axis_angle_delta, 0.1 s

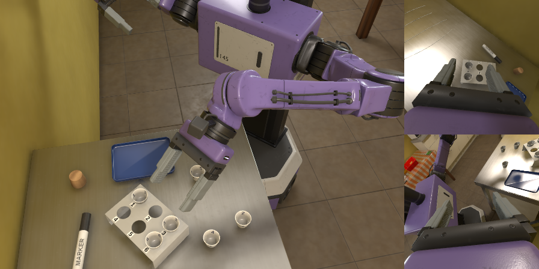R 362 -168 234, -7 85 -53, 97 -7 -23, 94. L 685 170 172, 77 -16 -62, -20 -98 0, 70. Camera 923 400 737, -52 -36 -78, -56 83 0

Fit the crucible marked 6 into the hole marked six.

done
